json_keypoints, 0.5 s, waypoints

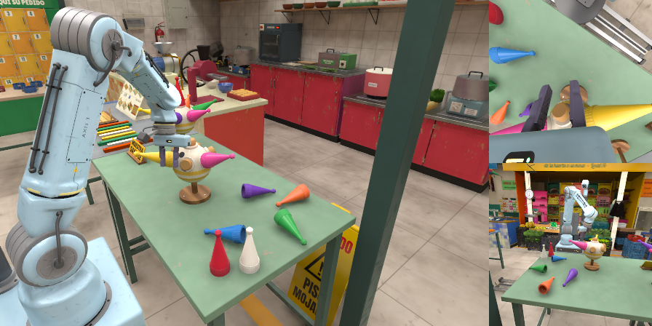R 396 195 1031, -20 -18 -96, -67 75 0, 30. Camera 94 -589 1421, 55 71 -44, 79 -62 -1
{"arm": {"points": [419.2, 216.3, 1146.4, 412.2, 176.0, 1030.9, 379.2, 213.1, 1030.6]}}

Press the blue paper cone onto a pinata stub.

{"arm": {"points": [396.0, 162.6, 1082.3, 426.7, 122.6, 970.6, 377.1, 122.0, 968.2]}}
